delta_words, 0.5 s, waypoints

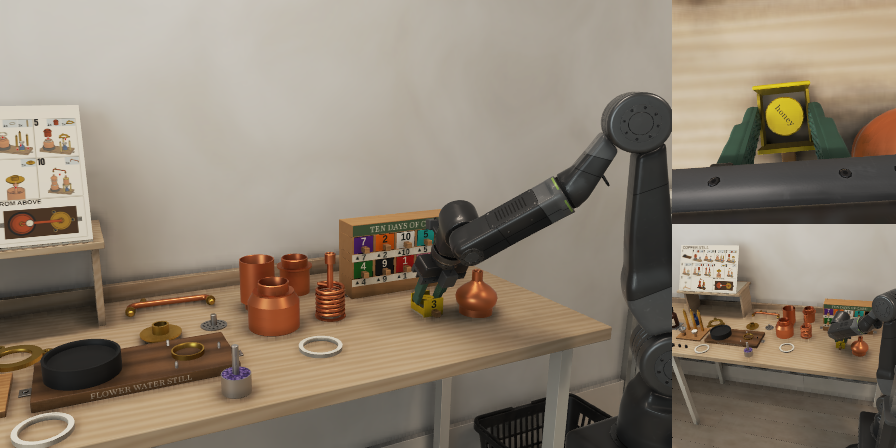R 207 467 1267, -20 87 46, 92 0 40, 43. Base. Camera 506, 0 23 97, 100 0 0

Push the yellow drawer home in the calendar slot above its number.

R right 18 up 13 near 40 tipaway 0 close 12 B500500500
